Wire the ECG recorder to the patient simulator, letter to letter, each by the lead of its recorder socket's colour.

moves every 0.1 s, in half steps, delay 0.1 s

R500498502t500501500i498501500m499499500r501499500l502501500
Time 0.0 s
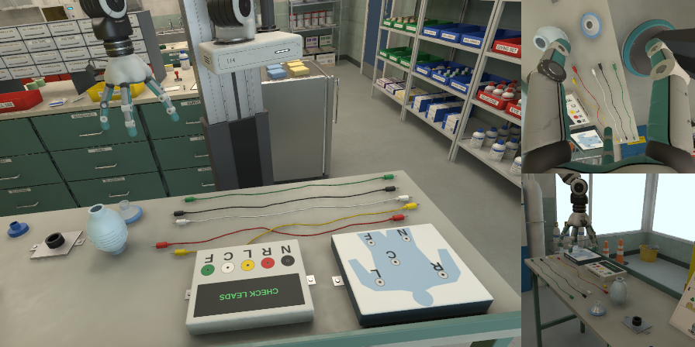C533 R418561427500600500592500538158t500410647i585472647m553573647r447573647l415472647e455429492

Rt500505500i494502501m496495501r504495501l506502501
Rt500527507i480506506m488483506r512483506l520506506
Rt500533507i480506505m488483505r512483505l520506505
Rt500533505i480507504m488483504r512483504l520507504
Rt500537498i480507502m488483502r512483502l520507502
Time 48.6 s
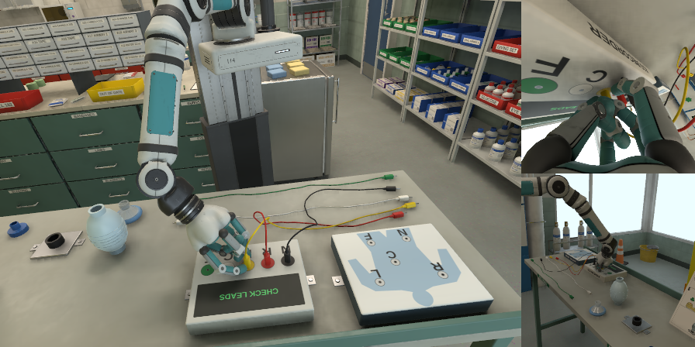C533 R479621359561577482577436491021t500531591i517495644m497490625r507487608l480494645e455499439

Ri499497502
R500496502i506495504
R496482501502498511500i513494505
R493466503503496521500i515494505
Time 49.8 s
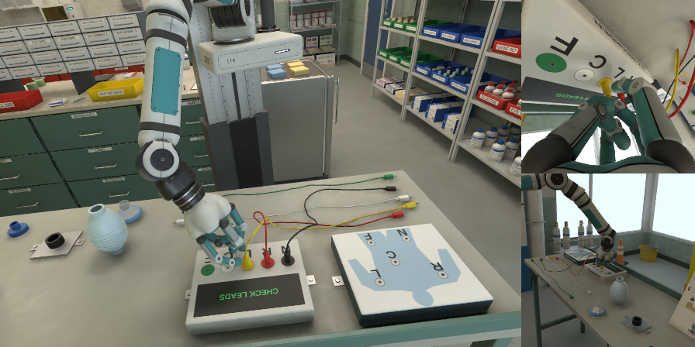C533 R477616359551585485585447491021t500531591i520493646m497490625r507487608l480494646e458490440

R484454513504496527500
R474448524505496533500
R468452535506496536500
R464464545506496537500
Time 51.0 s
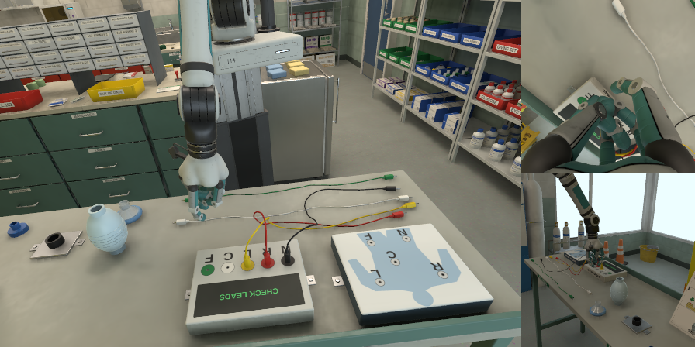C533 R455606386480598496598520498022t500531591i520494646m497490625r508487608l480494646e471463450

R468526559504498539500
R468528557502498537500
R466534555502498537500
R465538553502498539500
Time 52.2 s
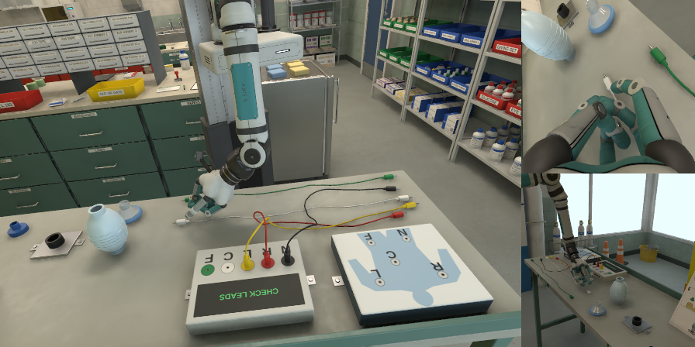C533 R440624407424565497564576503022t500531592i520494646m497490625r508487608l480494646e484486440

hold
R490506500
R478518500
R469528501
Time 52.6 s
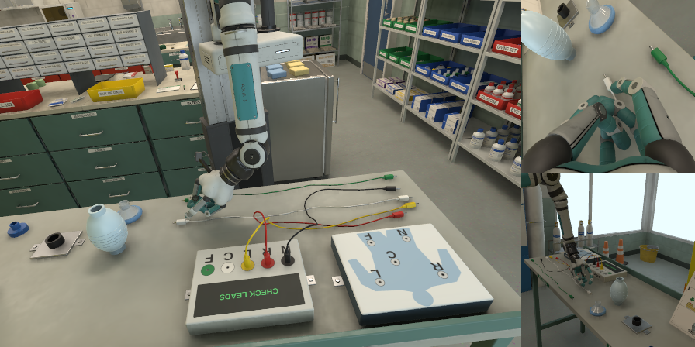C533 R438625407424564497564576503022t500531591i520494646m497490625r508487608l480494646e482488439

R470532499
R478530500
R488524502500498500500
R495514503
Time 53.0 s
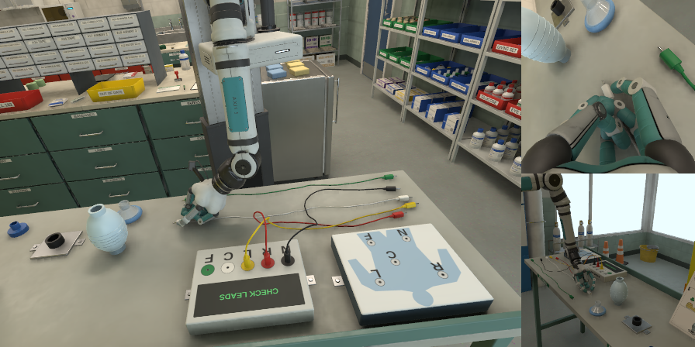C533 R433631407424564497564576503022t500531592i520494646m497490625r508487608l480494646e479493438

hold
hold
Rl500499500
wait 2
R498498500
hold
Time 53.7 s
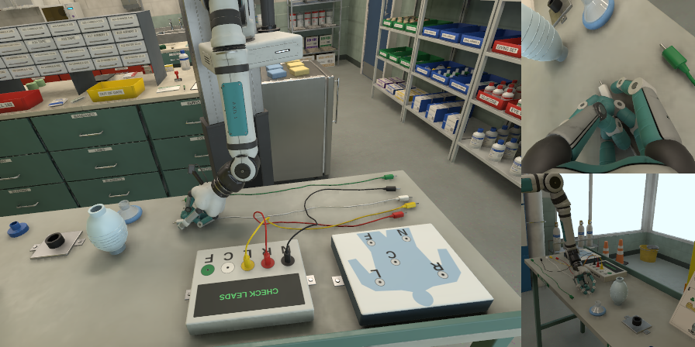C533 R432633407424564496564576504022t500531591i520494646m497490625r508487608l481493646e479495438

Rl500501500
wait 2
Ri492503500l508503500
Ri483506490l517505490
Ri483506490l501500499
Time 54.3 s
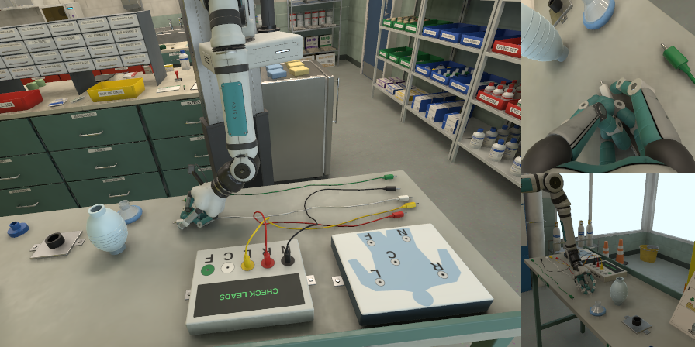C533 R432633407424564496564577504022t500531591i517494647m497490625r507487608l483494647e478495438

Ri484506489l511504496
Ri484504488l516504489
Ri484503488l517505488
Ri483501488
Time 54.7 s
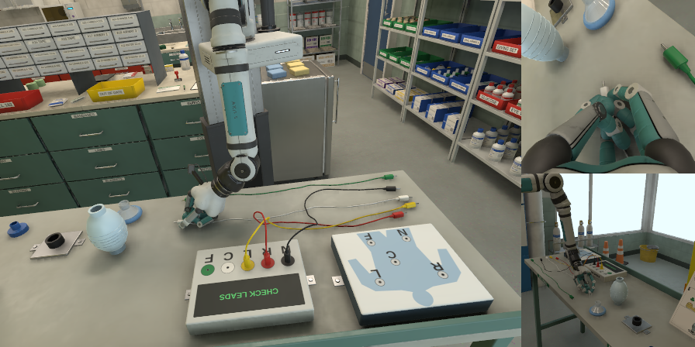C533 R432633407424564496564577504022t500531592i509500641m497490625r508487608l486497645e479495438

Rl515503489
Rl516502491
hold
hold
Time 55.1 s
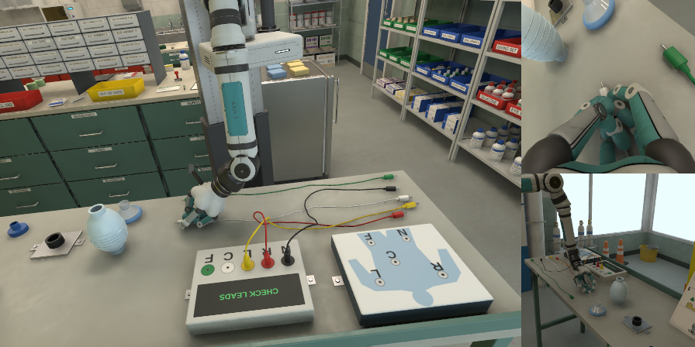C533 R432633407424564496564577504022t500531591i508499641m497490625r507487608l485497644e478495438

R504482501500500490500
R511464498500502478500
R518448491499502469500
R525442484500504465500
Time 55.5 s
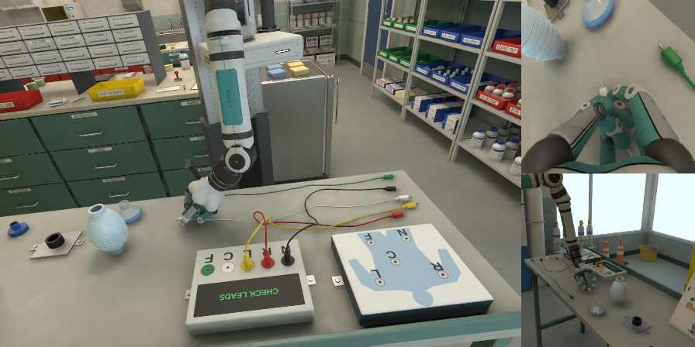C533 R434628406431572497572569503022t500531591i508499641m497490625r508487608l485497644e477488439

R531440473500504464500
R533444463500504464500
R532448457500504462500
R532452453500504462500
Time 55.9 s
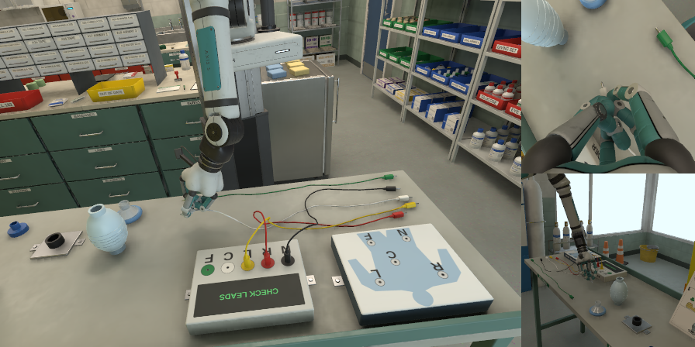C533 R443616398455590498590545500022t500531590i508499641m497490625r508487608l485497644e472469446

R533456449498502463500
R533458449498502463500
R531460448498504463500
R531462446496504463500
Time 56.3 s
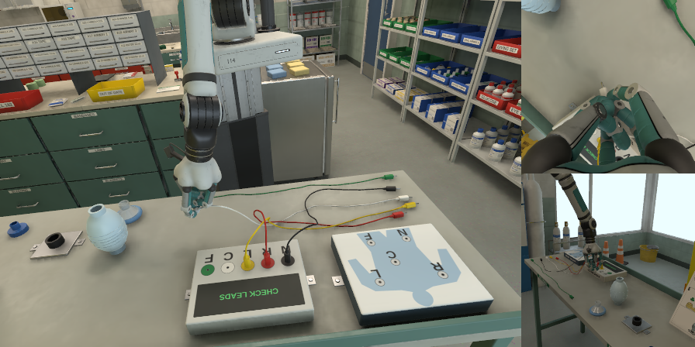C533 R451607387481598498598519498022t500531591i508499641m497490625r508487608l485497644e467464449

R531466446496504461500
R534468445496504461500
R534474445498504461500
R534480445498504463500
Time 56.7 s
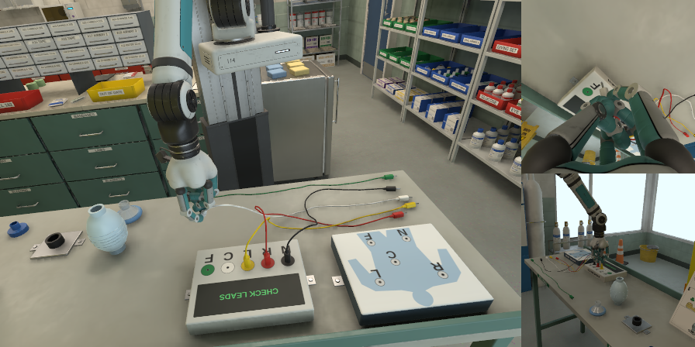C533 R458601376505600495600495495022t500531591i508499641m497490625r508487608l485497644e464464449

R534488443496504463500
R534502443494504461500
R531524450494504461500
R522544463496504463500
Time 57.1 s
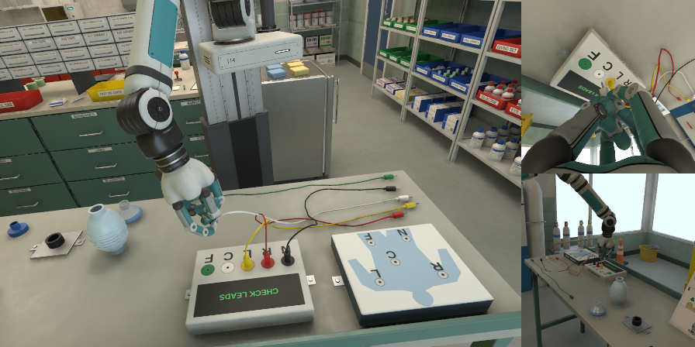C533 R466601361535593492593464492022t500531591i508499641m497490625r508487608l485497644e458477444

R512556480496504463500
R503556492494506463500
R498548502493506466500
R497536506496504473500
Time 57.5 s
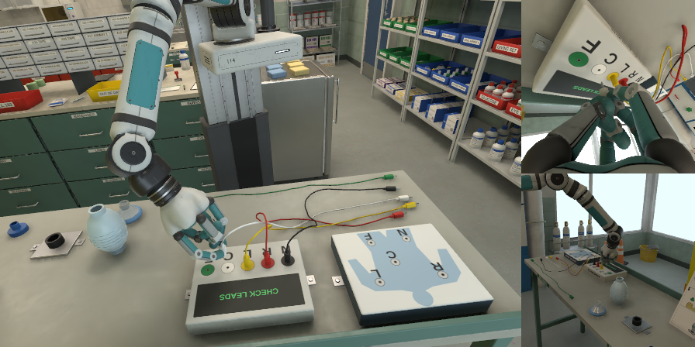C533 R468611358557581487580441491022t500531592i508499641m497490625r508487608l485497644e451493440

R499518506498502486500
hold
R501498504498500498500
hold
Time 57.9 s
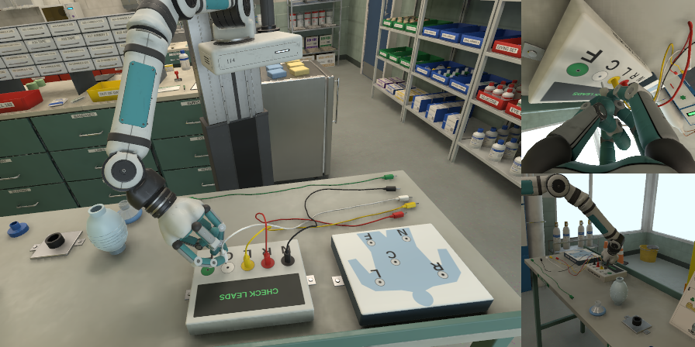C533 R468614358563576486576436491022t500531591i508499641m497490625r508487608l485497644e449498440

R501500504500500500500
R502500502
R502504502498502502500
R501510504495504503500
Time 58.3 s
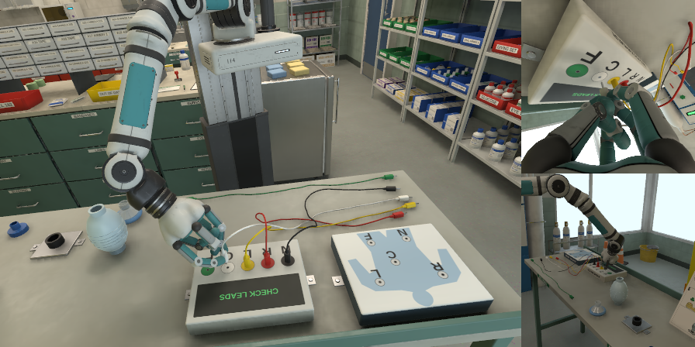C533 R468615358563576485576436491022t500531592i508499641m497490625r508487608l485497644e449498440

R501514504
R502516502
R502516502
R502514502
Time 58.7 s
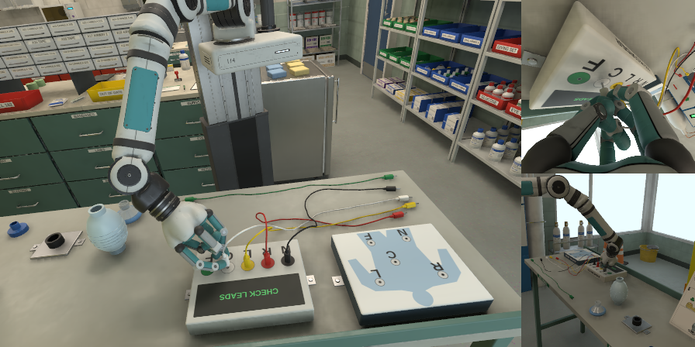C533 R468618358562577483577436491022t500531591i508500640m497490625r508487608l485498644e449499440

R501510504
hold
hold
R502502502
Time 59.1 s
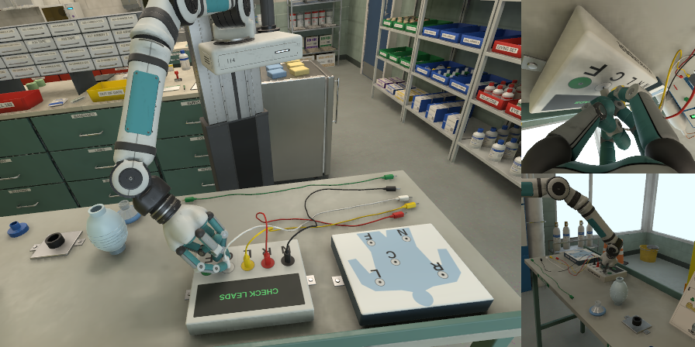C533 R468619358562577483577436491022t500531591i508501640m497490625r508487608l485499644e449500440

hold
hold
R501506504
R501512504
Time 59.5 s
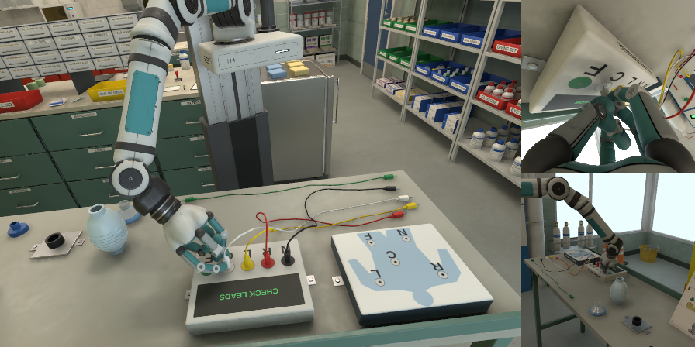C533 R468619358562577483577436491022t500531590i508502640m497490625r508487608l485499644e449501440

R501516504
R501516506
R501516506
R501518504
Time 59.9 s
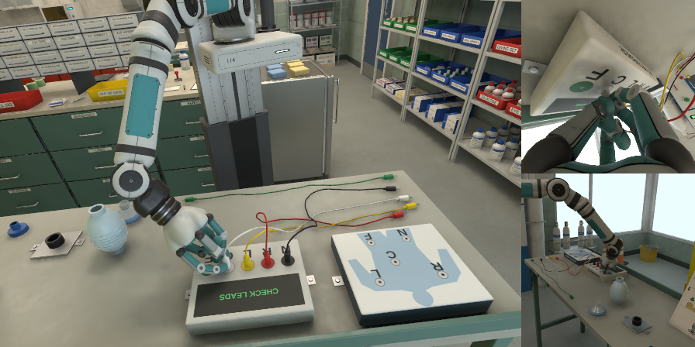C533 R468621358562577483577436491022t500532591i508504639m497490625r508487608l485501643e449502440

hold
R503510505
hold
hold
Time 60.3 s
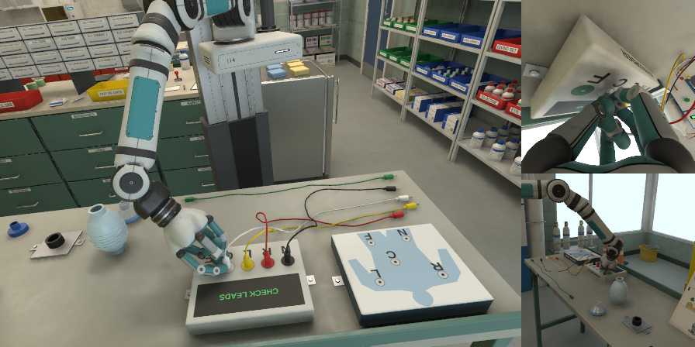C533 R468622358562577483577436491022t500531591i508504639m497490625r508487608l485502643e449503440

R506500503
R506492503
R506492503
R504496503
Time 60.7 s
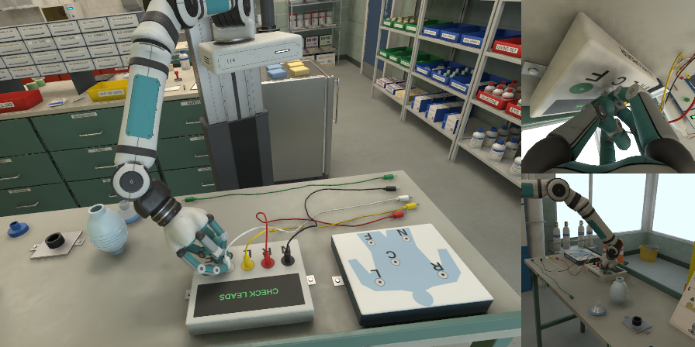C533 R468621358562577483577436491022t500532591i508501640m497490625r508487608l485500644e449502440

hold
hold
Ri508497501l492497500
hold
Ri508498500l492497500
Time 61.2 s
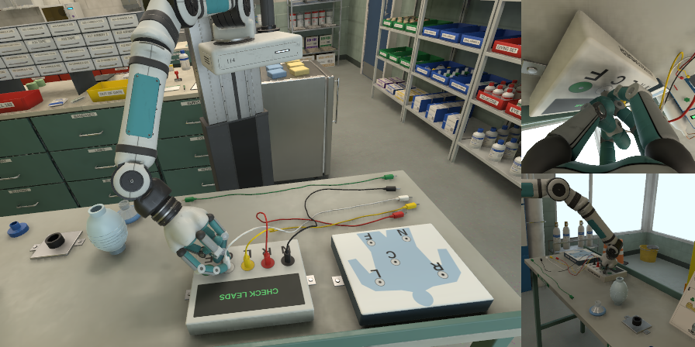C533 R468621358562577483577437491022t500531591i511499640m497490625r508487608l481497643e449502440

Ri509497500l492497500
Ri508496504l499498502
Ri504496505l503498503
Ri499498503l505499501
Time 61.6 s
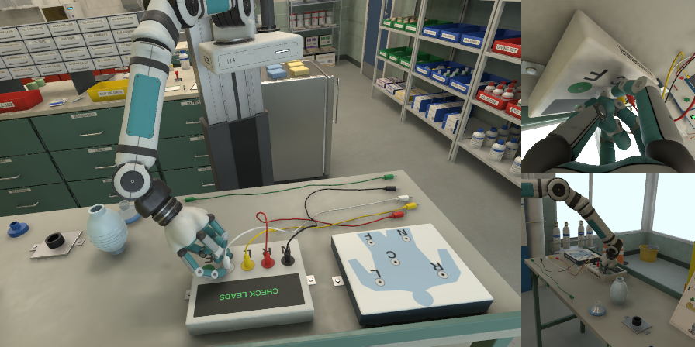C533 R468621358562577483577437491022t500532591i520496642m497490625r508487608l476495645e449502440

Ri499499503l504500501
hold
Rl501500501
hold
Ri500499501
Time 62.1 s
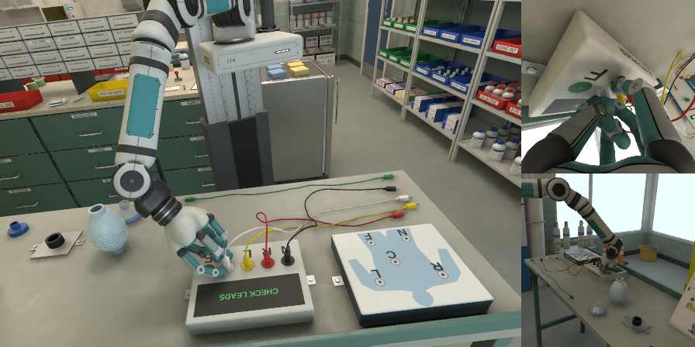C533 R468621358562577483577437491022t500531591i519494646m497490625r508487608l480494647e449502440

Ri500498501
hold
Ri501497501
hold
Ri501496501
R502500502i502496501
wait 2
R504488499504496499500i503496501
R505476497508494499500
R505472495508492499500i501500500
